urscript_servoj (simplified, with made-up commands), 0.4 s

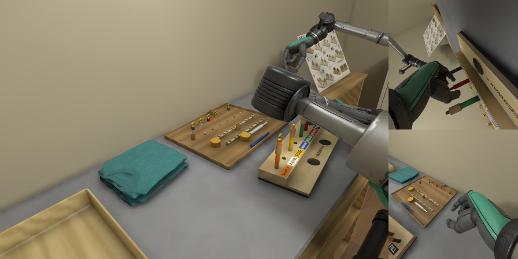R joints 113 63 -85 64 129 -76 -8, 609 -343 192, -20 54 -82, 94 34 0, 13, tips 15 27 124, 16 67 125, 6 43 74, -10 40 66, -21 39 60. L joints 117 -2 -110 123 15 -88 34, 426 -152 84, 94 18 -30, -17 98 3, 15, tips 15 -26 125, 15 -68 125, 7 -44 74, -10 -40 66, -21 -39 60. Torso joints 154. Base. Camera 121 638 489, 66 -58 -48, -68 -73 -7
right: servoj([1.9713, 1.1065, -1.4792, 1.1165, 2.2490, -1.3209, -0.1347])
right: rq_move(221)
right: set_thumb([0.015, 0.027, 0.124])
right: set_index([0.016, 0.067, 0.125])
right: set_middle([0.006, 0.043, 0.074])
right: set_ring([-0.010, 0.040, 0.066])
right: set_little([-0.021, 0.039, 0.060])
left: servoj([2.0416, -0.0294, -1.9263, 2.1515, 0.2688, -1.5380, 0.5878])
left: rq_move(216)
left: set_thumb([0.015, -0.026, 0.125])
left: set_index([0.015, -0.068, 0.125])
left: set_middle([0.007, -0.044, 0.074])
left: set_ring([-0.010, -0.040, 0.066])
left: set_little([-0.021, -0.039, 0.060])
set_torso([0.154])
set_base([0.000, 0.000, 0.0000])

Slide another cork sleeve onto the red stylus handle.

right: servoj([1.9724, 1.1066, -1.4790, 1.1168, 2.2487, -1.3214, -0.1339])
right: set_thumb([0.016, 0.027, 0.124])
right: set_index([0.015, 0.066, 0.125])
right: set_ring([-0.010, 0.040, 0.065])
right: set_little([-0.021, 0.039, 0.059])
left: servoj([2.0309, -0.0322, -1.9087, 2.1595, 0.2744, -1.5552, 0.5745])
left: rq_move(217)
left: set_index([0.015, -0.067, 0.125])
set_base([0.000, 0.000, -0.0003])
